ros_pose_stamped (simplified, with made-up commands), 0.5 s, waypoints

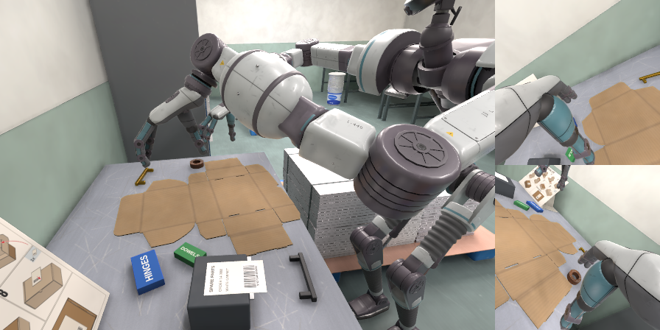R 652 -460 105, 19 3 -98, 93 31 19, 119, tips 21 -14 152, 30 130 154, 6 130 155. L 857 -88 224, 0 0 -100, -100 0 0, 119, tips 21 13 152, 30 -130 154, 6 -130 154. Base. Camera 892 564 496, -30 -84 -44, -94 34 -2
right_pose: {position: {x: 0.6517, y: -0.4601, z: 0.1051}, orientation: {x: 0.584, y: 0.806, z: 0.067, w: 0.067}}
right_gripper: {position: 0.1190}
right_thumb: {thumb_x: 0.0213, thumb_y: -0.0136, thumb_z: 0.1519}
right_index: {index_x: 0.0299, index_y: 0.1296, index_z: 0.1536}
right_middle: {middle_x: 0.0058, middle_y: 0.1303, middle_z: 0.1545}
left_pose: {position: {x: 0.8569, y: -0.0884, z: 0.2245}, orientation: {x: 0.707, y: -0.707, z: 0.000, w: 0.000}}
left_gripper: {position: 0.1190}
left_thumb: {thumb_x: 0.0214, thumb_y: 0.0135, thumb_z: 0.1519}
left_index: {index_x: 0.0299, index_y: -0.1296, index_z: 0.1536}
left_middle: {middle_x: 0.0058, middle_y: -0.1301, middle_z: 0.1545}
base: {forward: 0.0000, left: 0.0000, turn_left: 0.000}

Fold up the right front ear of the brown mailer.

right_pose: {position: {x: 0.6046, y: -0.4286, z: 0.0931}, orientation: {x: 0.406, y: 0.914, z: -0.013, w: 0.015}}
right_thumb: {thumb_x: 0.0212, thumb_y: -0.0135, thumb_z: 0.1519}
right_index: {index_x: 0.0300, index_y: 0.1295, index_z: 0.1536}
right_middle: {middle_x: 0.0057, middle_y: 0.1302, middle_z: 0.1545}
left_pose: {position: {x: 0.8570, y: -0.0881, z: 0.2246}, orientation: {x: 0.707, y: -0.707, z: 0.000, w: 0.000}}
base: {forward: 0.0000, left: 0.0001, turn_left: 0.000}
